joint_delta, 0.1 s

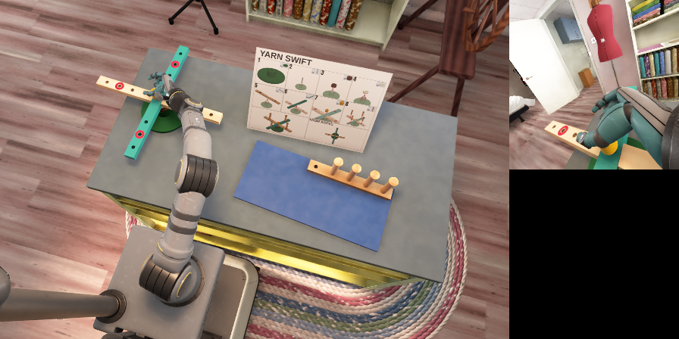R joints 11 52 34 85 -89 -28 120, 604 288 165, -9 91 -40, 99 10 0, 28, tips 13 11 104, 12 67 105, 5 37 62. Torso joints 491. Base. Camera 44 -230 1184, 34 10 -94, 27 -96 0

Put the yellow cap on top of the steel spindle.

R503562553480600458430501t500500500i500501500m500500500 B500500500
